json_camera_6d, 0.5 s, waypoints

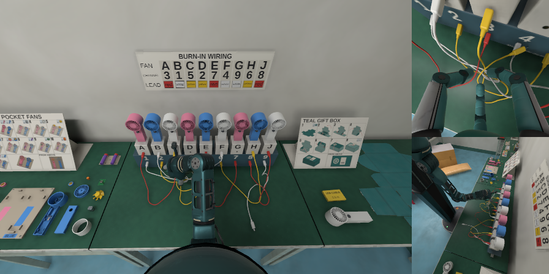R -129 166 754, -22 43 87, 95 30 9, 30, tips 0 -23 152, 20 12 152, -20 12 153. Base. Head 0 46. Camera 757, 0 -70 -72
{"arm": {"position": [-0.129, 0.166, 0.754], "rotation": [0.221, -0.851, 0.476, 0.951, 0.296, 0.089], "gripper": 0.030, "thumb": [0.000, -0.023, 0.152], "index": [0.020, 0.012, 0.152], "middle": [-0.020, 0.012, 0.153]}, "base": [0.000, 0.000, 0.000], "head": [0.001, 0.798]}

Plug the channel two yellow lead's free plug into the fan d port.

{"arm": {"position": [-0.074, 0.145, 0.763], "rotation": [-0.097, -0.992, 0.081, 0.988, -0.106, -0.115], "gripper": 0.030, "thumb": [0.000, -0.023, 0.152], "index": [0.020, 0.011, 0.152], "middle": [-0.020, 0.012, 0.153]}, "base": [0.000, 0.000, 0.000], "head": [0.001, 0.799]}
